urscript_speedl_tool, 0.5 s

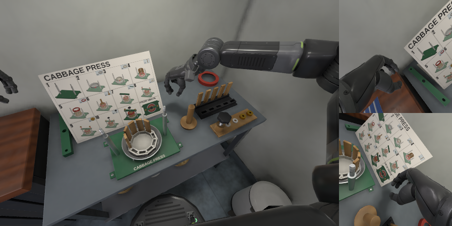R 25 407 437, -2 100 -1, -86 -1 51, 19, tips 15 30 124, 24 64 126, 7 64 125, -10 41 66, -21 39 60. L -517 316 323, 0 100 0, 23 0 -97, 29, tips 15 -25 124, 23 -69 125, 6 -69 125, -10 -40 66, -21 -39 60. Base. Head -9 49. Camera 573, 1 78 62, 100 -1 0

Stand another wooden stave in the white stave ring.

speedl(in_tool([-0.190, -0.129, 0.031, 0.01, -0.02, 0.78]), a=5) # right
rq_move(206) # right
set_thumb([0.000, 0.000, 0.000]) # right
set_index([0.000, 0.000, 0.000]) # right
set_middle([0.000, 0.000, 0.000]) # right
set_ring([0.000, 0.000, 0.000]) # right
set_little([0.000, 0.000, 0.000]) # right
speedl(in_tool([0.001, 0.000, 0.000, 0.00, 0.00, 0.00]), a=5) # left
rq_move(178) # left
set_thumb([0.000, 0.000, 0.000]) # left
set_index([0.000, 0.000, 0.000]) # left
set_middle([0.000, 0.000, 0.000]) # left
set_ring([0.000, 0.000, 0.000]) # left
set_little([0.000, 0.000, 0.000]) # left
set_base([0.000, 0.000, 0.000])
set_head([0.00, 0.00])
